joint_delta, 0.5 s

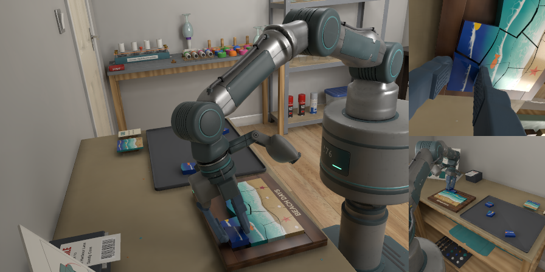R joints -25 64 48 12 80 -66, 642 338 53, -27 9 -96, -96 2 27, 33. Torso joints 90. Base. Camera 856 878 515, -25 -88 -40, -95 30 -8

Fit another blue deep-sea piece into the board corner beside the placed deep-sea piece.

R499498518501483497494 B500500500
